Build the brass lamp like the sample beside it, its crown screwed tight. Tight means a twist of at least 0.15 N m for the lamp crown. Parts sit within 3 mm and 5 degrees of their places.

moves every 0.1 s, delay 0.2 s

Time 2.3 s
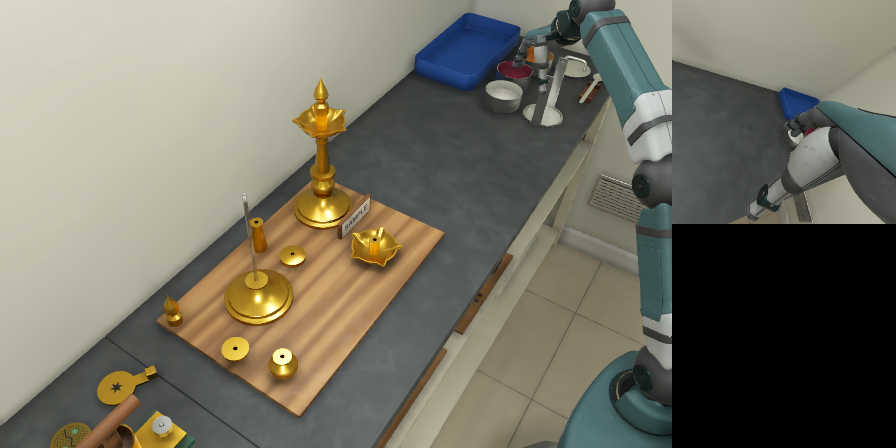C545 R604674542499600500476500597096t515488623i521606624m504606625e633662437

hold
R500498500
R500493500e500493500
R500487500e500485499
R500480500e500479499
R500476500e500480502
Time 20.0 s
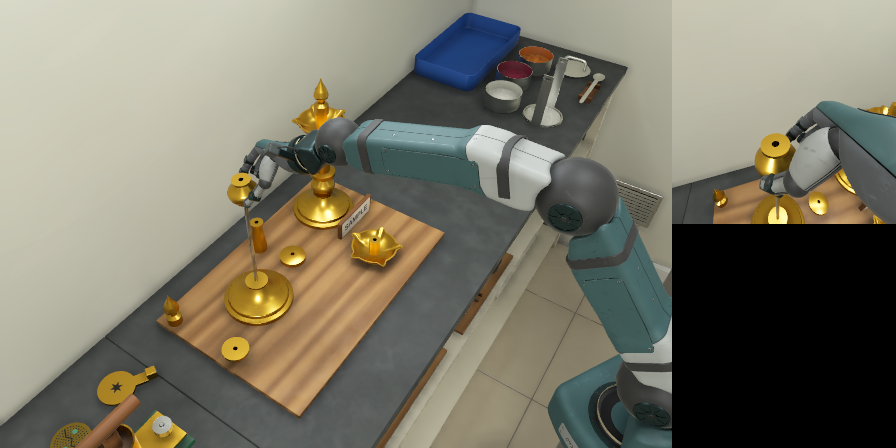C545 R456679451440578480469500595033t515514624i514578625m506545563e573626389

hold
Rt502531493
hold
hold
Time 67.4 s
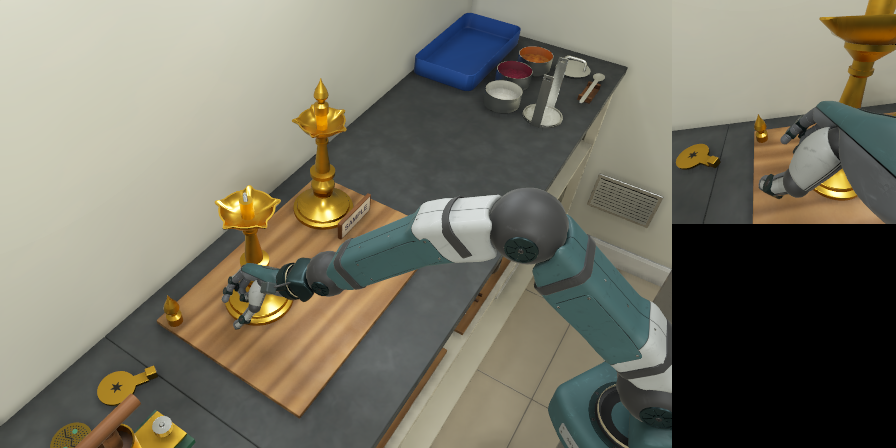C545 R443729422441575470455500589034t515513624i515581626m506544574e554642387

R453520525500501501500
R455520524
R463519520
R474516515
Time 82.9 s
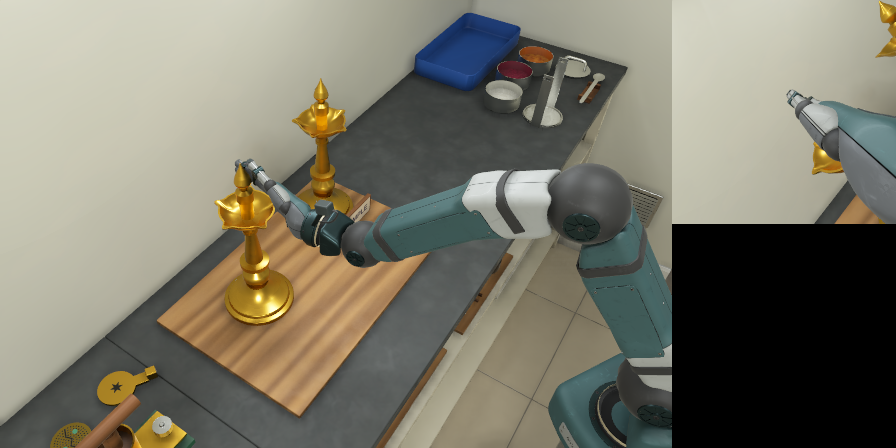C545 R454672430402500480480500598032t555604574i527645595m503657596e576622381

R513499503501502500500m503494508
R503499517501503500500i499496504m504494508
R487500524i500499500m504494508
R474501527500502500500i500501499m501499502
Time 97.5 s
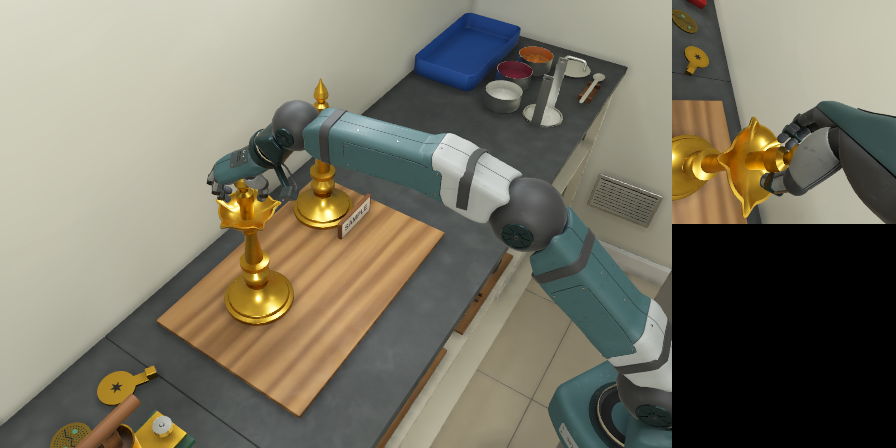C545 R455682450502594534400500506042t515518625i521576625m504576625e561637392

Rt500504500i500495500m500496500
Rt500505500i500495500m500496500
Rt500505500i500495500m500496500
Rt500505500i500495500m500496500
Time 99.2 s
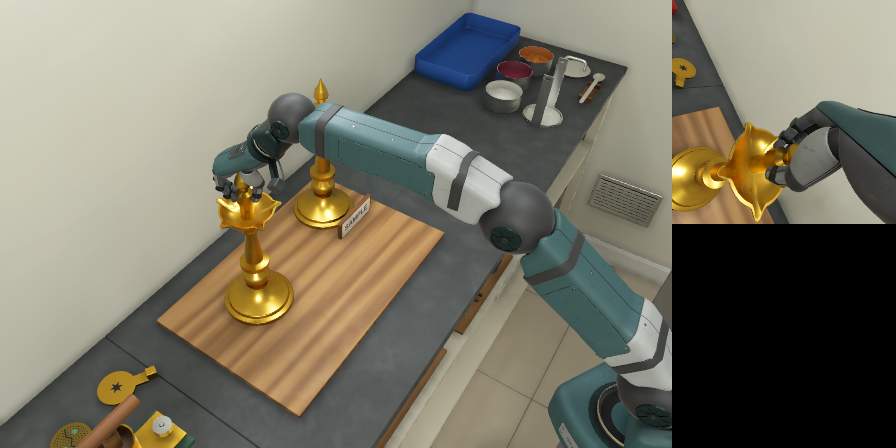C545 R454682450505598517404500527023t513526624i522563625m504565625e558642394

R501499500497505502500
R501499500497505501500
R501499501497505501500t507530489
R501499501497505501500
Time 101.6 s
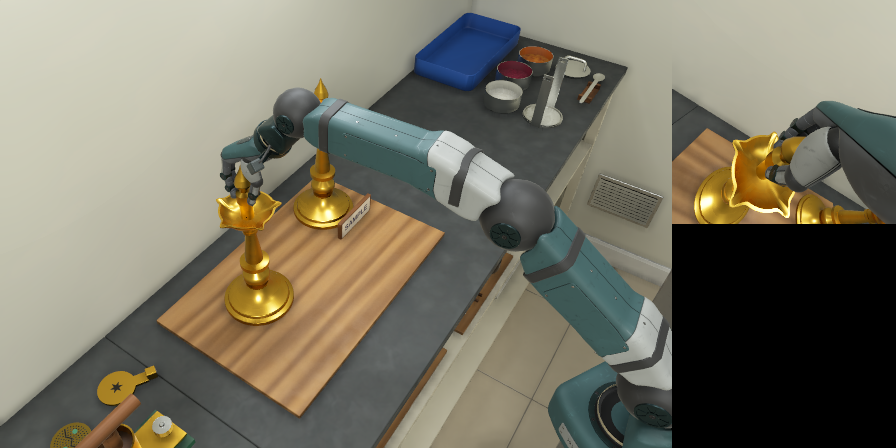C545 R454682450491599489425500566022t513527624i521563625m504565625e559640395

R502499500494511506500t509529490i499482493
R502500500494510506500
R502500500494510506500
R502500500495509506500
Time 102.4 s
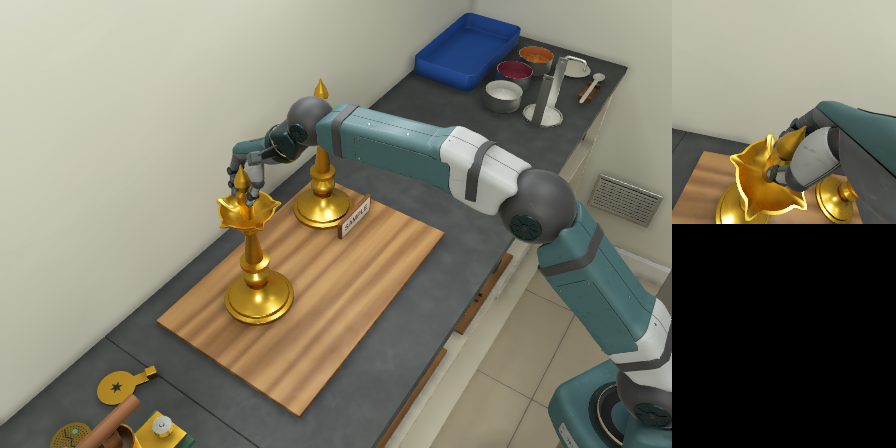C545 R454682450474595481441500581022t513527624i521563625m504566625e564635393

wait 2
Rt508522493i499486495m500490497
Rt503508498i500495498m500497499
Rt500499500i500501500m500501500
Rt500497500i500503500m500503500
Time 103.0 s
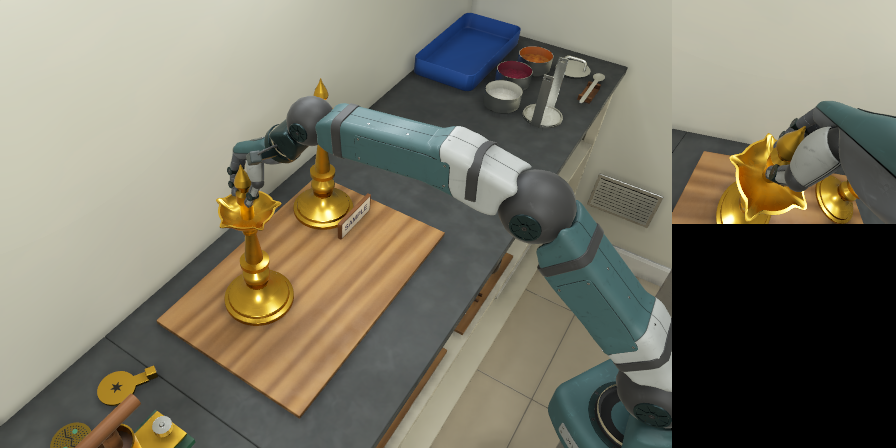C545 R454682451474595481442500581023t513527624i521563625m504566625e564635393

Rt500495500i500505500m500504500
R501500500t501489500i500514500m500512500
Rt502491500m500510500
Rt502495500i500508500m500505500
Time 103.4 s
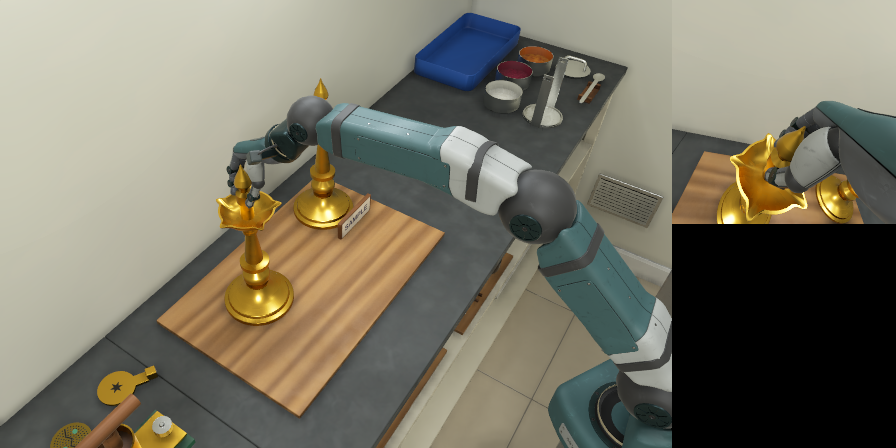C545 R455681450474595481442501582032t513522624i521568625m504571625e564635393

Ri500501500
Rt500501500
Rm500499500
hold
hold
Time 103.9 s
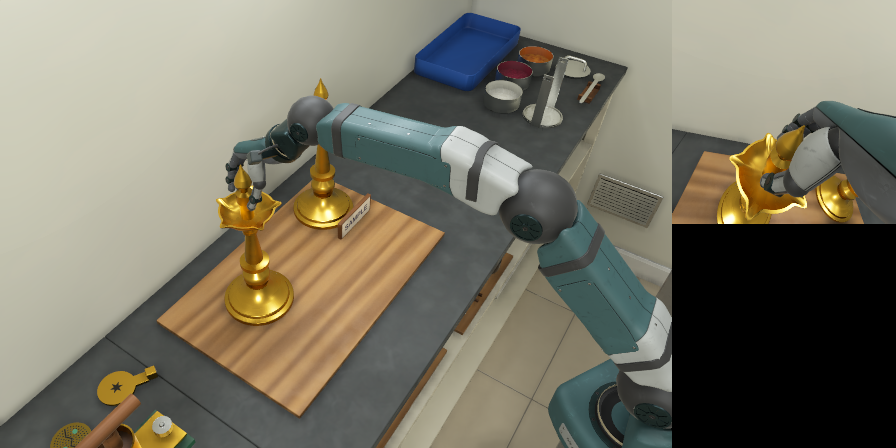C545 R455681450474594481442501582046t515516624i521577626m504578625e564635393

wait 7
R504495502499502501500t500488500i500512500m500512500
R509491505498505503500
R517486508497509505500
R524483508496511507500
R530483505496512509500
R535483501496513510500
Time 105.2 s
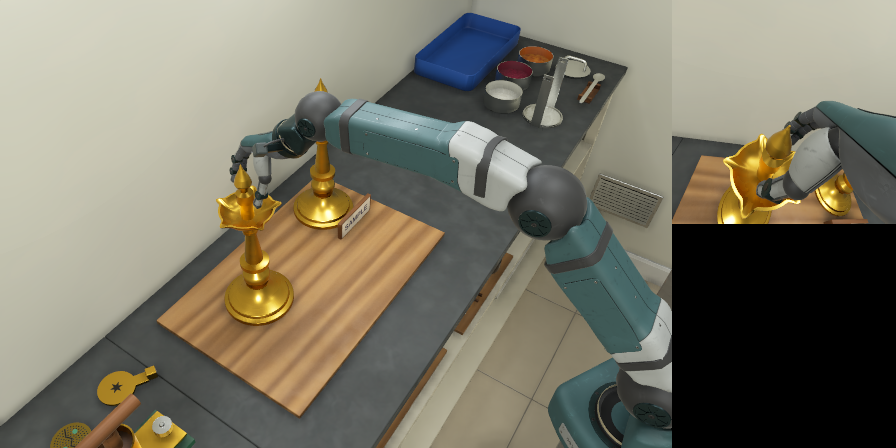C545 R460676453465592480452501588069t515505624i522589626m504589625e570630392

R538483498496513510500
R538483496496512510500
R537485495496511509500
R535487495497510509500
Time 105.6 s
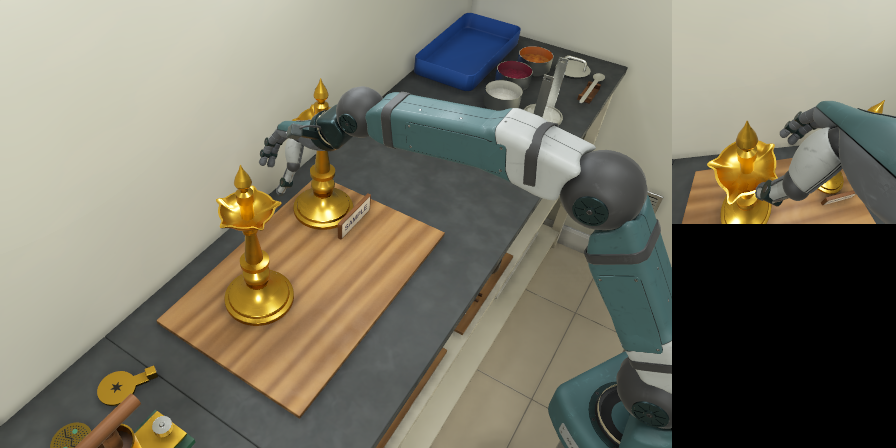C545 R473670453450585482466500594070t515505624i522589626m504589625e586619384

R527490496498507507500
R518493497499505505500
R509497499
hold
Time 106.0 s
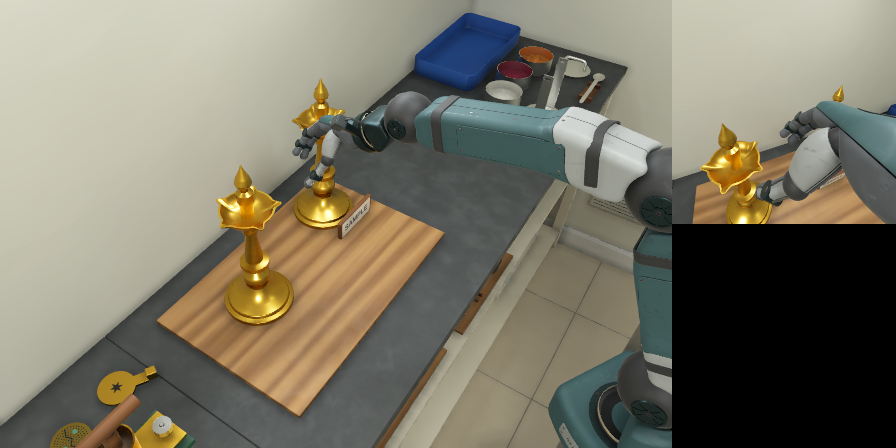C545 R485664451438577486479500598070t515505624i522589626m504589625e597614377

hold
hold
hold
hold
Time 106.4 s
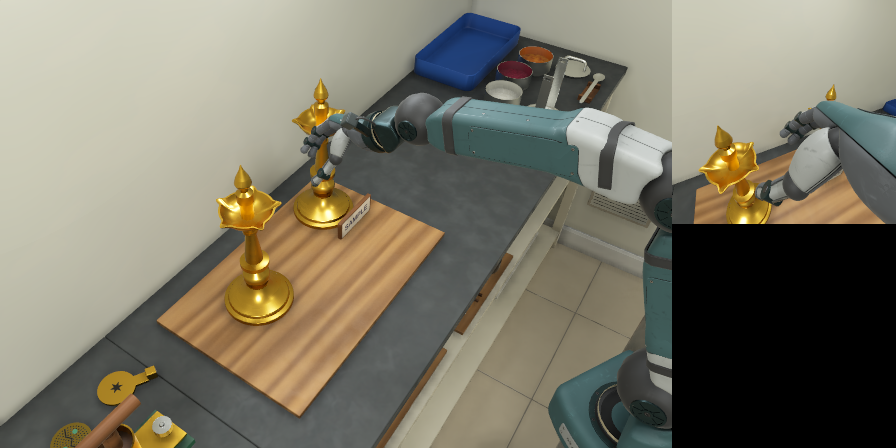C545 R487664451437577487480500598070t515505624i522589626m504589625e597613376

hold
hold
hold
hold
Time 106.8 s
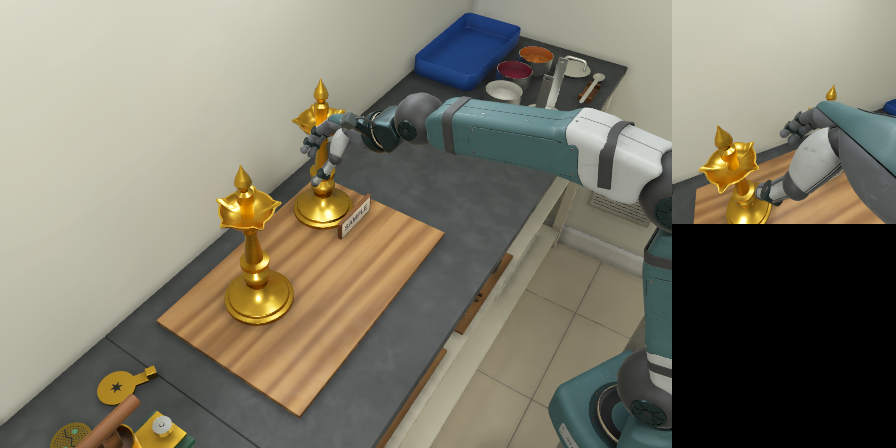C545 R487664451437577487480500598070t515505624i522589626m504589625e597613376

hold
hold
hold
hold
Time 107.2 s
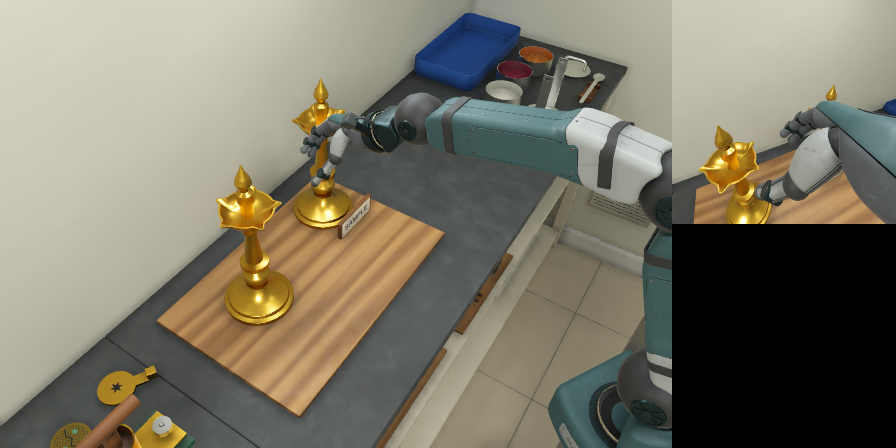C545 R487664451437577487480500598070t515505624i522589626m504589625e597613376

done
